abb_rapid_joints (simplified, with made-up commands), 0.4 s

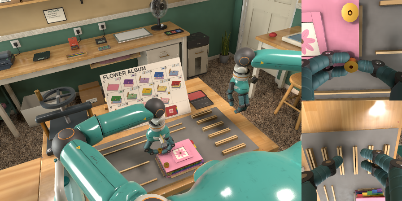R joints 92 83 -68 111 -77 91 51, 430 -292 1029, 1 1 -100, -100 1 -1, 30, tips 0 -24 145, 12 23 146, -12 23 147. L joints 95 50 -76 112 -89 84 165, 408 81 940, 1 -1 -100, 11 99 -1, 11, tips 0 16 129, 12 -11 131, -12 -13 129. Torso joints 471. Base. Camera -157 262 1638, 78 -23 -59, -35 -93 -10
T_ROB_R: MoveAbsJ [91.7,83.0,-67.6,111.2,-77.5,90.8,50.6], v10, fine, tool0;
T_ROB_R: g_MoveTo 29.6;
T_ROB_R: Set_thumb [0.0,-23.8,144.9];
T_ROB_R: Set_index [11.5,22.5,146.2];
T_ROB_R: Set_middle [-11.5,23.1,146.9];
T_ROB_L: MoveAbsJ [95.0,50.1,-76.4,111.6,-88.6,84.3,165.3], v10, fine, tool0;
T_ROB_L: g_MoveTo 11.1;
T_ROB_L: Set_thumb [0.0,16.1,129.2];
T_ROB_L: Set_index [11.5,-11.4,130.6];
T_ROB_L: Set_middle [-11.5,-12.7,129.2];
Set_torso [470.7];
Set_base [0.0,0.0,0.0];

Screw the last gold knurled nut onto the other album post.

T_ROB_R: g_MoveTo 29.8;
T_ROB_R: Set_thumb [0.0,-23.9,144.9];
T_ROB_R: Set_index [11.5,22.9,146.3];
T_ROB_R: Set_middle [-11.5,23.2,147.0];
T_ROB_L: MoveAbsJ [95.0,49.8,-76.5,111.6,-88.7,84.4,165.6], v10, fine, tool0;
T_ROB_L: g_MoveTo 0.0;
T_ROB_L: Set_thumb [0.0,14.6,128.2];
T_ROB_L: Set_index [11.5,-10.0,130.0];
T_ROB_L: Set_middle [-11.5,-8.9,127.7];
